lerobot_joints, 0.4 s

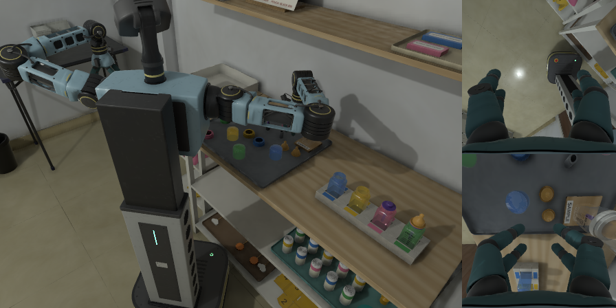R joints 95 106 -97 119 88 -90 54, 321 -466 153, -1 0 -100, 76 -65 -1, 42, tips 18 -29 131, 19 29 131, -19 29 131, -19 -29 131. L joints 21 107 -2 128 -65 95 -54, 329 341 289, 0 0 -100, 0 -100 0, 112, tips 19 66 131, 19 -66 131, -19 -66 131, -19 66 131. Torso joints 721. Base. Camera -808 -388 893, 77 13 -62, 17 -99 0
{"right_j1.pos": 95.5, "right_j2.pos": 106.4, "right_j3.pos": -97.2, "right_j4.pos": 119.5, "right_j5.pos": 87.6, "right_j6.pos": -89.8, "right_j7.pos": 54.0, "right_grip.pos": 37, "right_thumb_x.pos": 18.3, "right_thumb_y.pos": -28.8, "right_thumb_z.pos": 130.9, "right_index_x.pos": 18.6, "right_index_y.pos": 29.2, "right_index_z.pos": 130.7, "right_middle_x.pos": -18.6, "right_middle_y.pos": 29.2, "right_middle_z.pos": 130.9, "right_ring_x.pos": -18.6, "right_ring_y.pos": -28.9, "right_ring_z.pos": 130.6, "left_j1.pos": 20.7, "left_j2.pos": 107.1, "left_j3.pos": -2.0, "left_j4.pos": 128.4, "left_j5.pos": -65.4, "left_j6.pos": 94.7, "left_j7.pos": -54.0, "left_grip.pos": 100, "left_thumb_x.pos": 18.6, "left_thumb_y.pos": 66.1, "left_thumb_z.pos": 131.1, "left_index_x.pos": 18.6, "left_index_y.pos": -66.1, "left_index_z.pos": 131.0, "left_middle_x.pos": -18.6, "left_middle_y.pos": -66.1, "left_middle_z.pos": 131.0, "left_ring_x.pos": -18.6, "left_ring_y.pos": 66.1, "left_ring_z.pos": 131.0, "t1.pos": 720.8, "forward.pos": 0.0, "left.pos": 0.0, "turn_left.pos": 0.0}

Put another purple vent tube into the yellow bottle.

{"right_j1.pos": 93.5, "right_j2.pos": 82.4, "right_j3.pos": -98.5, "right_j4.pos": 107.2, "right_j5.pos": 89.0, "right_j6.pos": -85.3, "right_j7.pos": 65.6, "right_grip.pos": 38, "right_thumb_x.pos": 18.6, "right_thumb_y.pos": -29.5, "right_thumb_z.pos": 130.6, "right_index_x.pos": 18.6, "right_index_y.pos": 29.4, "right_index_z.pos": 130.7, "right_middle_x.pos": -18.6, "right_middle_y.pos": 29.2, "right_middle_z.pos": 130.6, "right_ring_x.pos": -18.6, "right_ring_y.pos": -28.6, "right_ring_z.pos": 130.6, "left_j1.pos": 20.9, "left_j2.pos": 107.0, "left_j3.pos": -2.3, "left_j4.pos": 128.5, "left_j5.pos": -65.4, "left_j6.pos": 94.7, "left_j7.pos": -54.0, "left_grip.pos": 100, "left_thumb_x.pos": 18.6, "left_thumb_y.pos": 66.1, "left_thumb_z.pos": 131.1, "left_index_x.pos": 18.6, "left_index_y.pos": -66.1, "left_index_z.pos": 131.0, "left_middle_x.pos": -18.6, "left_middle_y.pos": -66.1, "left_middle_z.pos": 131.0, "left_ring_x.pos": -18.6, "left_ring_y.pos": 66.1, "left_ring_z.pos": 131.0, "t1.pos": 721.3, "forward.pos": -0.2, "left.pos": -0.1, "turn_left.pos": 0.0}
